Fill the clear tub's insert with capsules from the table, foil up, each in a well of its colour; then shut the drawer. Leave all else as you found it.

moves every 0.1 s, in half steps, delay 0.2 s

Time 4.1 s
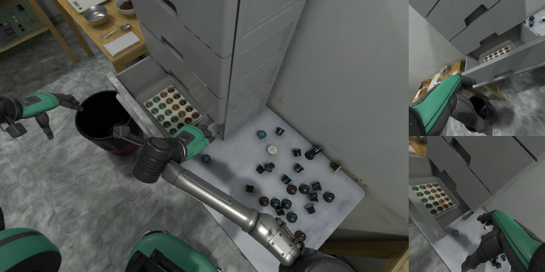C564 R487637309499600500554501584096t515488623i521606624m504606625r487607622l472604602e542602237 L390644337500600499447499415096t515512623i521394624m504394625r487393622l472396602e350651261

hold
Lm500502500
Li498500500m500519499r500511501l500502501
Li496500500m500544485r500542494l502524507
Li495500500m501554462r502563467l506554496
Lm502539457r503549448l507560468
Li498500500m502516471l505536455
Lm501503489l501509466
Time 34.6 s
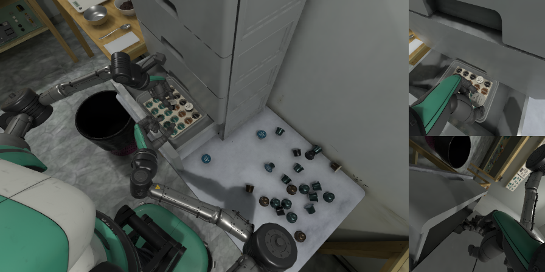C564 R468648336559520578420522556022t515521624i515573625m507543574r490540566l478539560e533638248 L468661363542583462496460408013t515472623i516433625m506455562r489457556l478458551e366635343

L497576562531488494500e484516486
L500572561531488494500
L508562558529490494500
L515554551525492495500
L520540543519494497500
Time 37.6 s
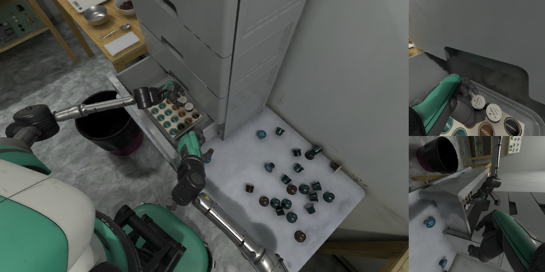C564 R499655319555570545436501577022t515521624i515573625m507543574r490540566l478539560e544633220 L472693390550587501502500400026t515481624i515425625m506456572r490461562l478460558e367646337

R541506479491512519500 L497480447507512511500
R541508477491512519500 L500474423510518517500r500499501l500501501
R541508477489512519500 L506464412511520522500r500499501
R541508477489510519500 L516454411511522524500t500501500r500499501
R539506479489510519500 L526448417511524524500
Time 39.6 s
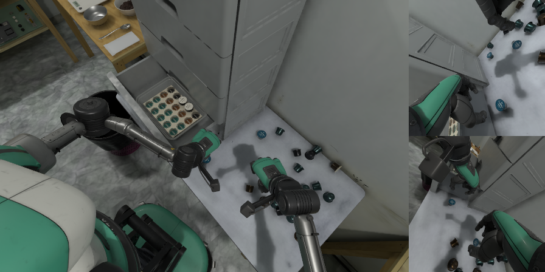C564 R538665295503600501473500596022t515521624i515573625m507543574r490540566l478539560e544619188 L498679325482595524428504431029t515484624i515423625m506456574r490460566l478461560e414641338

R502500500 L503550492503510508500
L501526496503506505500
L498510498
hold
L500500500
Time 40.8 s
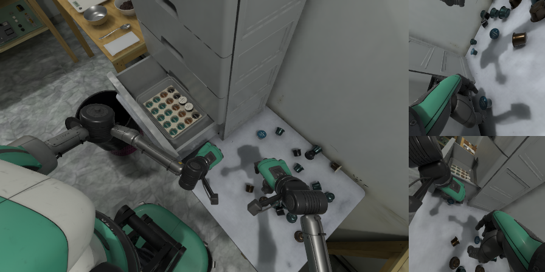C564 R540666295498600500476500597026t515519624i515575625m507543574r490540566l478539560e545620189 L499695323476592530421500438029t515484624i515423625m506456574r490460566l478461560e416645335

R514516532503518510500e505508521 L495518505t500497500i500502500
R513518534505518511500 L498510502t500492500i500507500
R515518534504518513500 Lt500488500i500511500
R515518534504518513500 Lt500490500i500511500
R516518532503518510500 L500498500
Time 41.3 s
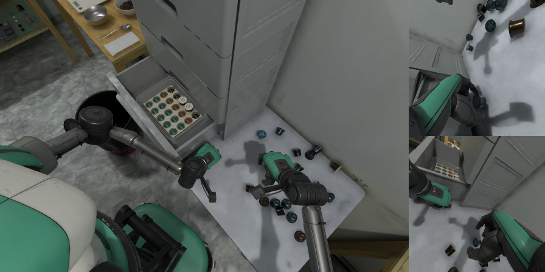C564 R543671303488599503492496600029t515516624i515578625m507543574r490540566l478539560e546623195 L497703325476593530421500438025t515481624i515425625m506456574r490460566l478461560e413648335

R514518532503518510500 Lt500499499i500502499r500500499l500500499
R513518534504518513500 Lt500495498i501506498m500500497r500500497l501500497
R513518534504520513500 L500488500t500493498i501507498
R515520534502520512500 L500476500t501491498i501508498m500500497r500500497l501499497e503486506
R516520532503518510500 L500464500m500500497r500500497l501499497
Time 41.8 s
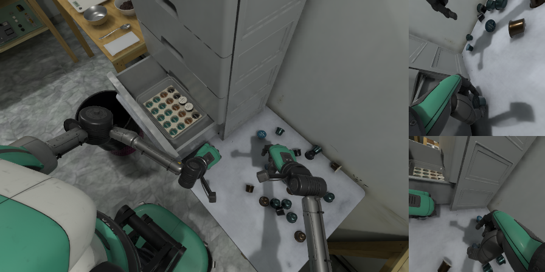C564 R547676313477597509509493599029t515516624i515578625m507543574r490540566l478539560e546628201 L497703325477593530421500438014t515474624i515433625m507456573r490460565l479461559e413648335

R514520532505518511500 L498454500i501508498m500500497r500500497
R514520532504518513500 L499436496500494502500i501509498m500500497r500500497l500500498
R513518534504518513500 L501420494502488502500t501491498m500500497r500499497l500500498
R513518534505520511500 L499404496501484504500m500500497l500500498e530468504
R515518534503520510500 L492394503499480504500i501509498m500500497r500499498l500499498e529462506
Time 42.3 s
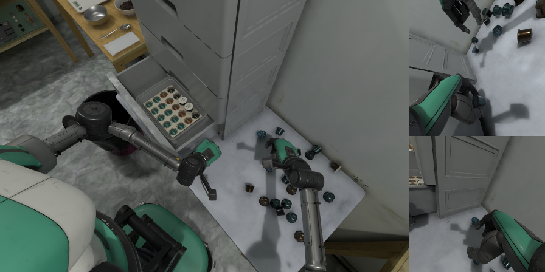C564 R551681322468593516527492596029t515516624i515578625m507543574r490540566l478539560e545633208 L497692325476593529422500437013t515473623i516434625m507456568r490460560l479460554e414644337

R514518532503518510500 L480392515499478504500e519462511
R513520534505518511500 L468402530499476506500t501490498m500499498r499499499l500499499e507436525
R513520534504518513500 L451428550499474506500e480416540
R513518534502520512500 L436458568499472504500e454420544
R514520532503520510500 L427494579497472504500r500499499l500499499e436436540
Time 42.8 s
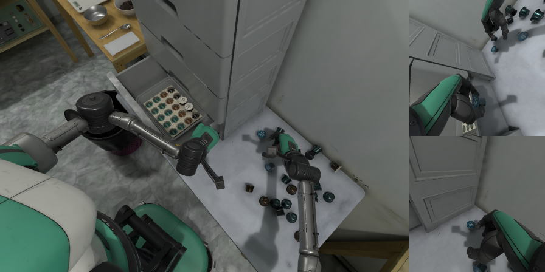C564 R555686331462589525544493590029t515516624i515578625m507543574r490540566l478539560e543637216 L493666328468592524435498424013t515473623i515434625m507456564r490459557l478459552e419633340

R512520532503518510500 L426520583497474506500e429446533
R512518530503516510500 L428534581497478506500e430454525
R512514528503516510500 L431538579499478504500e431476517
R511514524503514508500 L431540577500478502500e432498511
R509510521503512506500 L431540577500478502500e435508505
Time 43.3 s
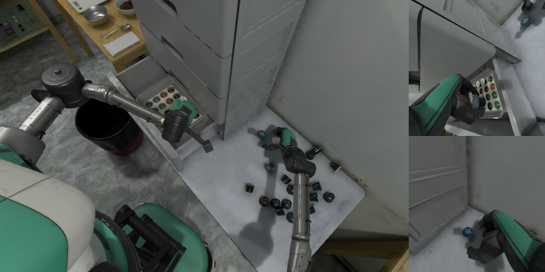C564 R558691341457583534559497581029t515516624i515578625m507543574r490540566l478539560e540640224 L475665347461591515454494411013t515472624i515434625m507455563r490458556l478458551e403616350

R508510517501510504500 L429544577497478504500e439512502
R506508513501508504500 L431544577499480504500e443510500
L431544577500480502500e450510497
L431544575500480502500e454510496
R500496500 L434540570500480502500e462508495
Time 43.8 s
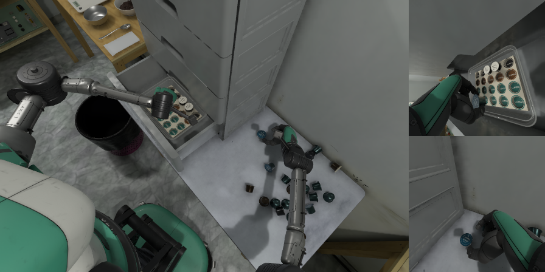C564 R560694346455580540567500575029t515516624i515578625m507543574r490540566l478539560e538642230 L456676368456590505473492404013t515472624i515434625m507455563r490458556l478458551e386617351

L439538562500482502500e470508496
L451530550500486502500
L465522536500490502500
R500500500 L481510520
L493504507502498500500
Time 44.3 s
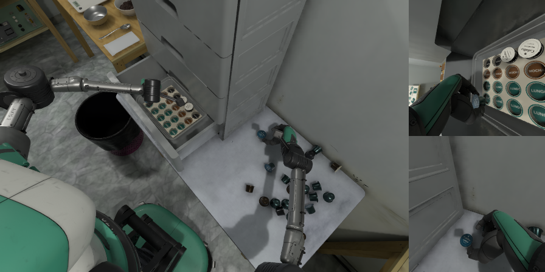C564 R560695346455580541567500574029t515516624i515578625m507543574r490540566l478539560e538643230 L439687385454589496490491401013t515472624i515434625m507455563r490458556l478458551e377620350

hold
hold
hold
R491514505 L502510498503500506500
R482528512 L504520499507500511500
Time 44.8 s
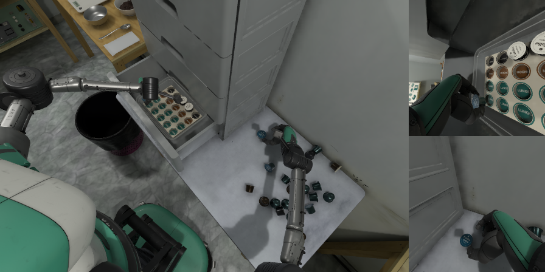C564 R561695346455580541567500574029t515516624i515578625m507543574r490540566l478539560e538643230 L437689388454589496493491401013t515472624i515434625m507455563r490458556l478458551e376620350

R478532513 L506520501507500511500
R482528514 L504514501505500507500
R484522510 L500512500
R487516506t500503500i500498500 L498512498t500493498i501508498
Rt500508500i500492500 L498512498t500498500i500503500
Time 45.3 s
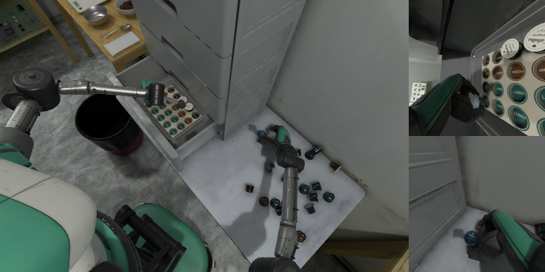C564 R557701349455580541567500574029t515516624i515578625m507543574r490540566l478539560e536645233 L437693388448585499493495400013t515472624i515434625m507455563r490458556l478458551e381622350

Rt500512500i500488500 L500510498t500501500i500499500
Rt500511500i500488500 L500506500t500501500i500499500
Rt500503500i500498500 Lt500501500i500498500
R500500500t500502500i500496499r500500499l501500499 L500502500t500502500i500497500
R500498500t500506498i501492497m500500497r500500497l501500497 L500502498t500506500i500493500m500500502r500501502l500501501
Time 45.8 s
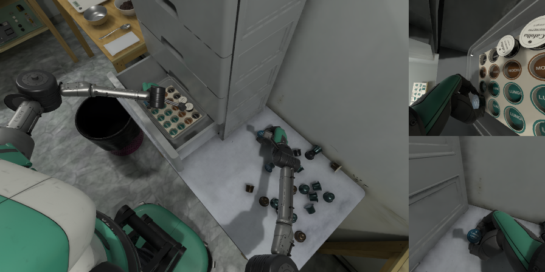C564 R555703350455580541567500574014t515526624i515568626m507543574r490540566l478539560e535646234 L437695388447585500493495400015t515474624i515433625m507455563r490458556l478458551e381624350

R500490500t501509497i502489497 L500500498t500507500i500490500m500501505r500503503
R500478500i502491498m500500497r500500497l501500497 L500496500i501490500m500500506r500501506l501502505
R500464500t501511498i501490498m500500497r500500497l501501497 L500490502i501492500m500500506r500501504l501501503
R496454497500500502500m500500497r500500497 L498482500i501497501m499500505r500500503l501501505
R476450487501500506500m500500497r500500497l500500498e520480470 L498474498i500502501m499501504r500500502l500501504
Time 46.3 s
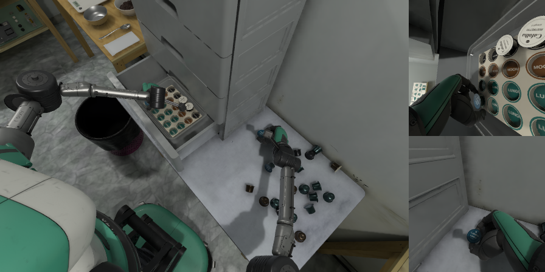C564 R555701350455580541567500574013t515527624i516566625m507544571r490540563l479539557e535645233 L437695388447585500493495400026t515480624i515424625m507456568r490460559l478460553e381624350

R453452473501500510500m500500497r500500497l500500498 L500470498m500501503r500500502l500501504
R434448463500500512500 L502466498499502496500i499503500r500500502l500500502
R425442459502498514500m500500497r499501498l500501498 L503464496497506490500r500500502
R421438459502498516500 L503458494498506486500r500500502e470476500
R417440460502498516500 L503456490498506486500
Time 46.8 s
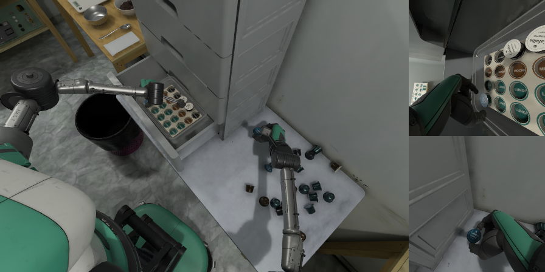C564 R547688345451577541567504574013t515527624i515566625m507544566r491540558l479540553e540641224 L437689388449586500492495400027t515482624i515424626m506457574r490460564l478461559e379621350

R414442464502498516500m500501498r500501499l500501499 L503450490498508484500
R411446470502496516500 L505448491498508482500
R406450477502496516500e502490484 L503448490497508481500
R403456485502496516500r500502499 L502448488496508483500
R402460493502494514500 L500450486497508481500
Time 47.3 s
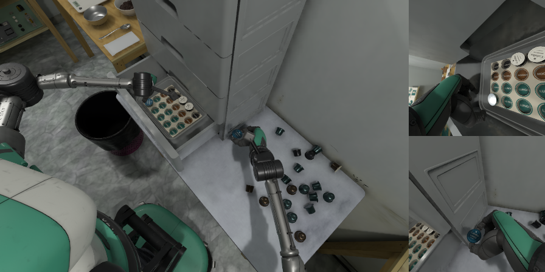C564 R524672336440568543566511575013t515527624i515566625m507545563r490541557l478541551e543639212 L439676386462592501485495401027t515482624i515424626m506457574r490460566l478461559e370616349

R403470503503494510500 L496454483498508482500
R405476515503492508500 L493456481498508482500
R407484528503488506500 L489458478496508483500
R411492542502486502500e480520570 L485460478496508483500
R414502555502484500500e475518581 L483464475498508484500
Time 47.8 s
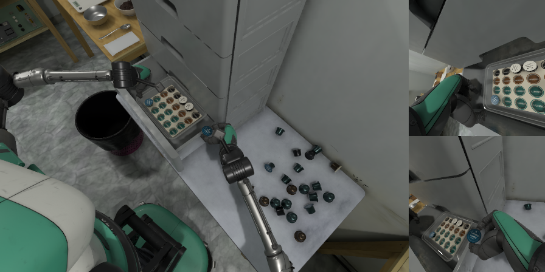C564 R498663335431560541561516578013t515527624i515566625m507545563r490543556l478541551e541641215 L439664381478598502477497403027t515482624i515424626m506457574r490460566l478461559e359612346

R421510564503482496500e468514586 L483470475498508484500
R428514571505480493500e464508588 L485474478498506486500
R429520573506476489500 L486476482498506488500
R429528573506472487500 L488480482497506490500
R434538566506470485500 L490482486497504492500
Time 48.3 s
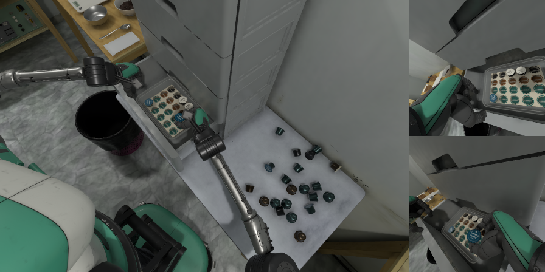C564 R476664350426560531548514587013t515527624i515566625m507545562r490543556l478541551e534646237 L436655375493600501469499405027t515482624i515424626m506457574r490460566l478461559e346609339

R442546555506470483500 L491486489499502494500
R454554542507470481500 L495492493
R461558535507470481500 L498496498
R468558530505470480500
R474554525502474482500
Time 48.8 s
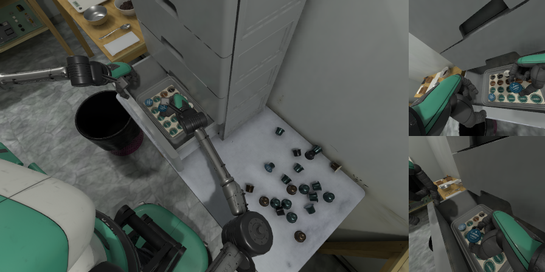C564 R459675366429570513523505597013t515527624i515566625m507545562r490543556l478541551e521644257 L433651372500600500466500406027t515482624i515424626m506457574r490460566l478461559e341608335

R481544518502480486500
R486532512503486490500
R493518507503492494500
hold
R500500500t500510497
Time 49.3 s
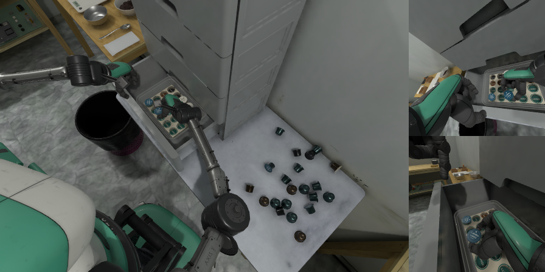C564 R452688371438578500501500600013t515527624i515566625m507545562r490543556l478541551e509644267 L433651372500600500466500406027t515482624i515424626m506457574r490460566l478461559e341608335

hold
hold
R500510500498502500500
R502518500494504501500
R502518502
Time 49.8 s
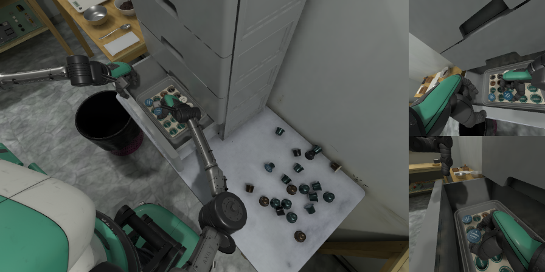C564 R452689372439579500500500600013t515527624i515566625m507545562r490543556l478541551e508644267 L433651372500600500466500406027t515482624i515424626m506457574r490460566l478461559e341608335

R500512502498502502500
R500512500e499496504
R500512498t500507498i501492498e501492504
R502512498t500502500i501497500e501494504
R500512498t500499500i500501500e499496504
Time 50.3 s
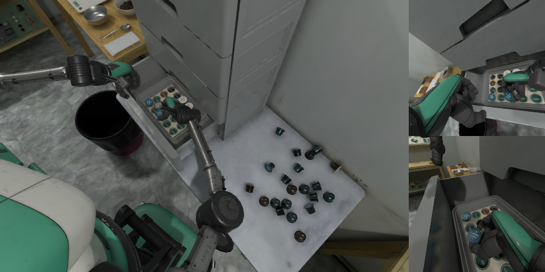C564 R452694372438578499502503600013t515527624i515566625m507545562r490543556l478541551e506644268 L433651372500600500466500406027t515482624i515424626m506457574r490460566l478461559e341608335

Rt500499500i500501500e500498502
Rt500499500i499502500
Rt500498500i499503500
Rt501495500i500508500m500500502r500499501l500499501
Rt500493500i500511500m500499506r500499502l501497503
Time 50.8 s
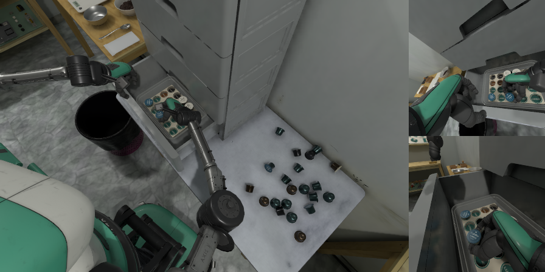C564 R452695372438578499502503600016t515524624i515567625m507545562r490543556l478541551e506643268 L433651372500600500466500406027t515482624i515424626m506457574r490460566l478461559e341608335

R500498498t500495500i500511500m500498507r500498506l500498505
R500490498i500509500m499499507r500499504
R500480500m499500505r500497504l500500502
R500472500i500498500m500501504r500498503l500501503
R503468496498500498500r500499503
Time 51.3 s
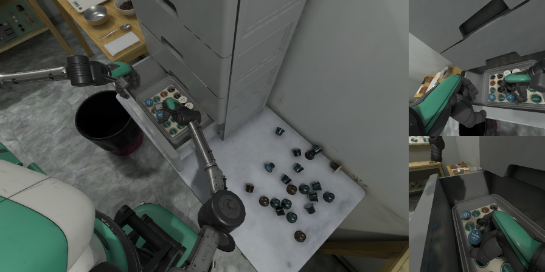C564 R452694371438578499502503600028t515518624i515579625m506543571r490541561l478539556e507643268 L434651372500600500466500406027t515482624i515424626m506457574r490460566l478461559e341608335

R519464480495504491500i500496500l501500502
R535460462494510485500r500501501l501500501
R554452447493514479500r500501501
R561444436489514474500r500501501l500500501
R566440434488516472500r500501501e567440465
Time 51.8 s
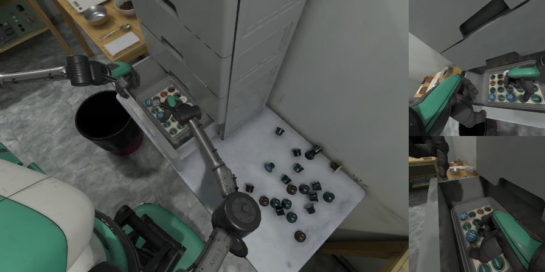C564 R456686368443582499506505600027t515518624i515576625m507544574r490539565l479539558e515638266 L433651372500600500466500406027t515482624i515424626m506457574r490460566l478461559e341608335

R566440434488516472500e559438468
R568442435488516472500
R570448433486516470500t501502500i500498500
R572454433486516470500t501503500
R576464432486516470500t501507500i501494500m500500498r500500498l500500498e534454460
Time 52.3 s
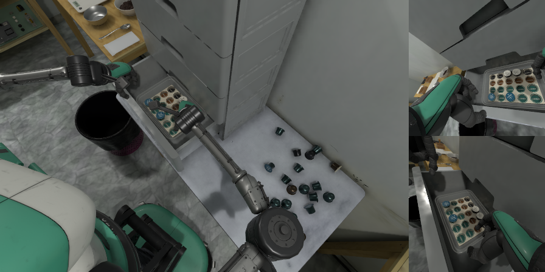C564 R476670349466594498525511596027t515518624i515576625m507544574r490540566l479539559e533624255 L433651372500600500466500406027t515482624i515424626m506457574r490460566l478461559e341608335

R580478432488516472500t500499500i500501500m499500500r499500500l500499500e530460460
R583492437486516472500t500504500i500496500e526470459
R589508442486516472500t499499500i499501500m500500501r500500501e522480461
R592518448485516474500e517486462
R593530454485516474500e515496466
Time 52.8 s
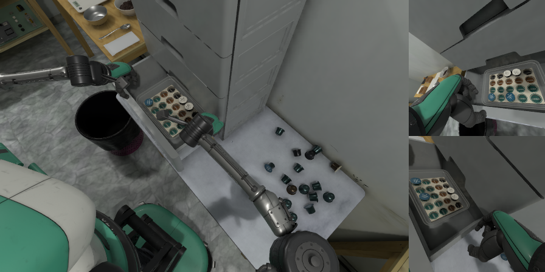C564 R498664331491599490543513590021t515522624i516572625m506544574r490540566l478539559e541614244 L433651372500600500466500406027t515482624i515424626m506457574r490460566l478461559e341608335

R592536460485516476500e512500471
R594542462487516476500e509504475
R593540466487514476500e507504477
R593542466487514476500e504506482
R593542466487516476500e504506484
